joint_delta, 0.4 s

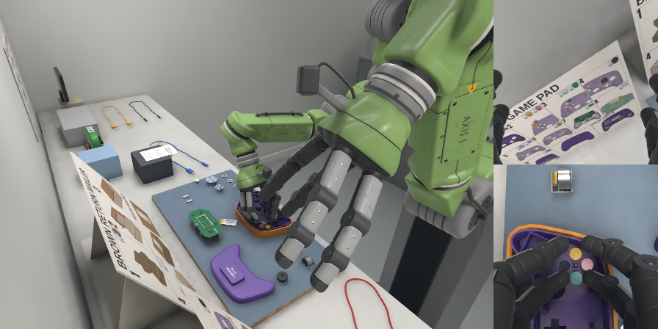R joints -4 -12 59 49 79 -130 35, 454 -46 57, -19 50 -85, 93 36 0, 10, tips 18 -13 146, 18 13 146, -18 13 147, -18 -13 147. L joints 23 7 58 93 118 161 167, 554 361 401, 64 12 -76, -16 -94 -29, 126, tips 18 74 147, 18 -74 147, -18 -74 147, -18 74 147. Torso joints 763. Base. Camera 654 596 622, -19 -84 -51, -98 22 0

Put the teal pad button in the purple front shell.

R500500500500500500500508t500497500i500504500m500504499r500497499 B500500500
